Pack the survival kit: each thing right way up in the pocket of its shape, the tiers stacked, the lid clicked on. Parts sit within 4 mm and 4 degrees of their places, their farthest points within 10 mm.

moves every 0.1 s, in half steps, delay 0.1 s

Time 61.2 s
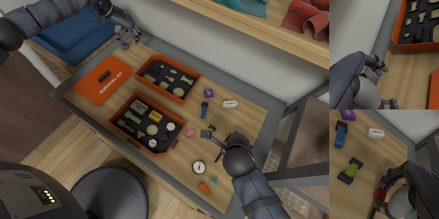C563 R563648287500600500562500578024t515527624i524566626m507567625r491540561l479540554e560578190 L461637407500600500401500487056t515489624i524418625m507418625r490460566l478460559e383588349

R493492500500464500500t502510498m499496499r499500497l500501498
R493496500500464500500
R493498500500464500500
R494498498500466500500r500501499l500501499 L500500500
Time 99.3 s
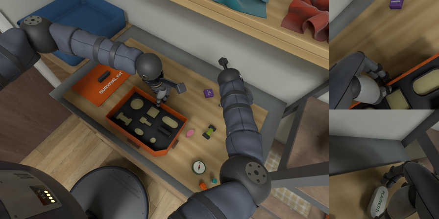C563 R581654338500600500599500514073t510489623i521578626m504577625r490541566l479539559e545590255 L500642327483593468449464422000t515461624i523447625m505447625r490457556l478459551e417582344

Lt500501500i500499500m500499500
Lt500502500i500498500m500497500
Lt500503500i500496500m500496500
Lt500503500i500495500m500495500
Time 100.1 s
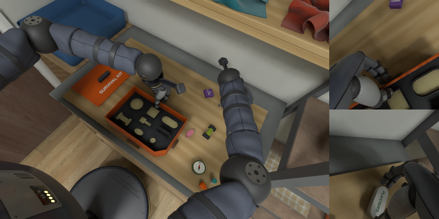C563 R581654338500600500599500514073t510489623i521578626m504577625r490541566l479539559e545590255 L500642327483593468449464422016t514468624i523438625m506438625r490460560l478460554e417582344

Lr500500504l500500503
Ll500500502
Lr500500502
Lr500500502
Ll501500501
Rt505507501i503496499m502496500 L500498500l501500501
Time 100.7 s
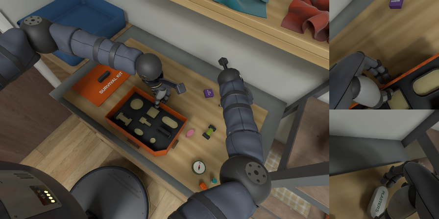C563 R581654338500600500599500514073t510489623i521578626m504577625r490541566l479539559e545590255 L500642327483593468449464422016t514469624i524438625m506438626r490460566l478461558e417582344

Rt505508501i503495499 L500496500
Rt504507501i502495500m502496500 L500492500
R500502500t501506500i500496500m501495500 L498488499
Rt500501500i500496500m501500500 L498480499
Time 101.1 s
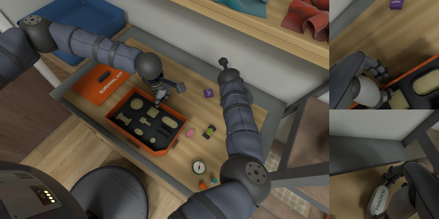C563 R581654338500600500599500514061t515497624i524573625m506573625r490541566l479539559e545590255 L500641327483593468449464422016t514469624i524438625m506438626r490460566l479461559e417581344

Rt500502500i499500500 L500464500
R498502499t500507501i500499500m500498499r500500499l500500499 L500452497
Rt501510502i500498500m499496499r500500497l500500497 L493448485502508497500
L487452471506516495500e491470506
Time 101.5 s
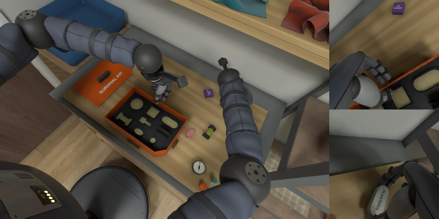C563 R581654338500600500599500514060t515498624i524573625m507574625r490541565l479539558e545590255 L499631326483594469447465423016t514469624i524438625m506438626r490460566l479461559e416577344

R500496500i499496499m500495499r500500497 L483470453509524494500e489476504
R500490500i499496499m500495499r500500497l501501498 L479490440512530491500e489490504
R500474500500498500500t499508500l501501498 L476500435512532491500e486496505
R498454499r500500497l501501498 L473500435512532491500
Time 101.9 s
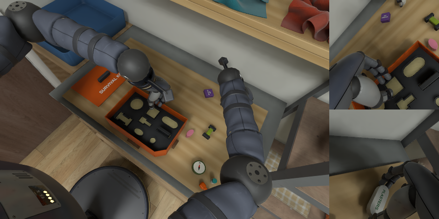C563 R581651338500600500599500515059t516498625i524572625m506573625r490541561l479540555e545588255 L495628314484597481430475433016t514469624i524438625m506438626r490460566l479461559e413573345

R490434497500492500500r500500497l500500498 L473500435511534488500
R482418494500482500500 L474498434509534487500
R473426490500474500500e528462461 L474500434508534489500
R465442487500468500500t500508501r499501499l500501499e528464459 L475500437508532489500
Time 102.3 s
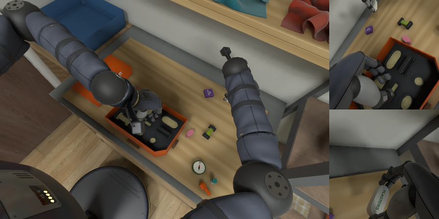C563 R577636337500600500596500527059t515498624i524572625m506573625r491541559l479540553e550581249 L489628300489599493413487453016t514469624i524438625m506438626r490460566l479461559e412574346

R463460486500464500500e525478459 L473500438508532486500
R463472486499464502500 L473502438505532486500
R461480486499464502500 L478506449503526490500e499502502
R462486487500464500500 L484508464503520492500e503502500
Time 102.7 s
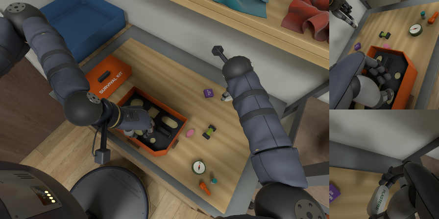C563 R568629334500600500585500552059t515498624i524572625m506573625r490541558l478541553e555578240 L484628287498600499404498473016t514469624i524438625m506438626r490460566l479461559e412575346

R462492487500464500500 L491506481
R463496486499464502500
R463498486500464503500
R461500486502464501500
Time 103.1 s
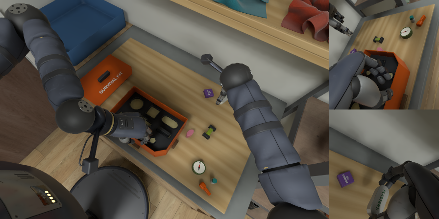C563 R560627331500600500567500574059t515498624i524572625m506573625r490541558l478541553e558578232 L483629285500600500402500478016t514469624i524438625m506438626r490460566l479461559e412576346

R461500486500464500500
R462500487500464500500
R462500487499464502500e505494479
R462500484499464502500
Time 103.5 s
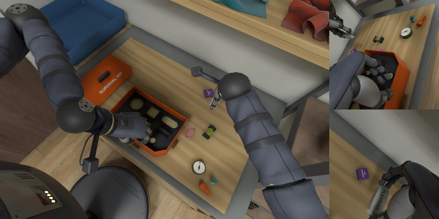C563 R552628327500600500544500590059t515498624i524572625m506573625r490541558l478541553e560578227 L483629285500600500403500478016t514469624i524438625m506438626r490460566l479461559e412575346

R462500484500464500500
R463500486500464500500
R462498487500464500500
R462500487499464502500
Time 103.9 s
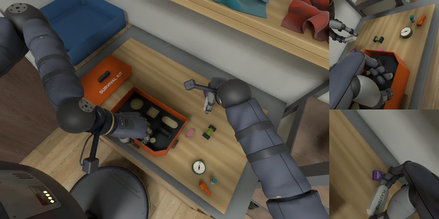C563 R543627324501600500518500598059t515498624i524572625m506573625r490541558l478541553e560578223 L483629285500600500403500478016t514469624i524438625m506438626r490460566l479461559e412575346

R462500487500464503500
R461498486502464501500
R461500486500464500500
R463500486500464500500
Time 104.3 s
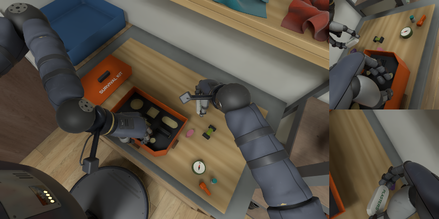C563 R535627321500600500490500599059t515498624i524572625m506573625r490541558l478541553e561579221 L483629285500600500403500478016t514469624i524438625m506438626r490460566l479461559e412575346

R463500486500464500500
R461500486499464502500e499498504
R461500486499464502500e499500504
R462500487500464500500e499504504
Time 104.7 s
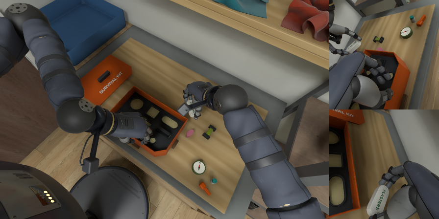C563 R526627318500600500463500593059t515498624i524572625m506573625r490541558l478541553e561579221 L483629285500600500403500478016t514469624i524438625m506438626r490460566l479461559e412575346

R463500486500462500500e498502509
R462500487500464500500e498504509
R462502487500464500500
R461504486499464502500
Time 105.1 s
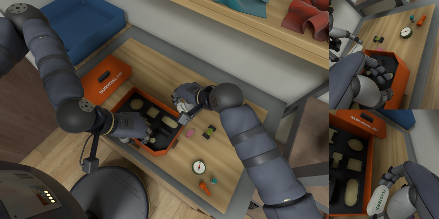C563 R518628315500600500438500578059t515498624i524572625m506573625r490541558l478541553e560581223 L483629285500600500403500478016t514469624i524438625m506438626r490460566l479461559e412575346

R463504486499464502500
R463508486500464500500
R467520488500470500500
R474532491500476500500
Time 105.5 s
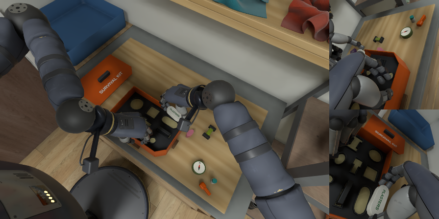C563 R510630312500600500420500560059t515498624i524572625m506573625r490541558l478541553e559583226 L483629285500600500403500478016t514469624i524438625m506438626r490460566l479461559e412575346

R486538495499486502500
R497536498
R498522499
R500506500
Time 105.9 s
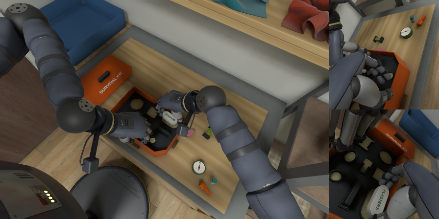C563 R508637311499600500416500554059t515498624i524572625m506573625r490541558l478541553e559587227 L483629285500600500403500478016t514469624i524438625m506438626r490460566l479461559e412575346

hold
hold
R500508497500494497500
R501516496498490496500
R501516496498494499500
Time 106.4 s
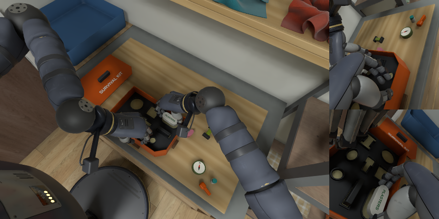C563 R508639311501600499414501551059t515498624i524572625m506573625r490541558l478541553e558588228 L483629285500600500403500478016t514469624i524438625m506438626r490460566l479461559e412575346

R500514497
R500510500
R500508500
Re500492503
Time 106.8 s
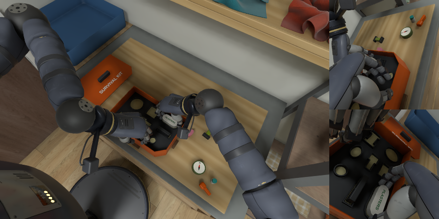C563 R508642310501600499414501551059t515498624i524572625m506573625r490541558l478541553e558589228 L483629285500600500403500478016t514469624i524438625m506438626r490460566l479461559e412575346

hold
hold
hold
R500502500t500504501i500499500m500498500
Rt501500500i500499500m500499500
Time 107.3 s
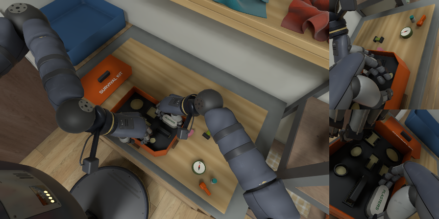C563 R508642310501600499414501551059t515498624i524572625m506573625r490541558l478541553e558588228 L483629285500600500403500478016t514469624i524438625m506438626r490460566l479461559e412575346

Rt500499500i500502500m500502500
R500498500t500498500i500503500m500503500
R500492500t499497500i500505500m500505500
R500482500t500493499i500512500m500513500r500500502l500500502
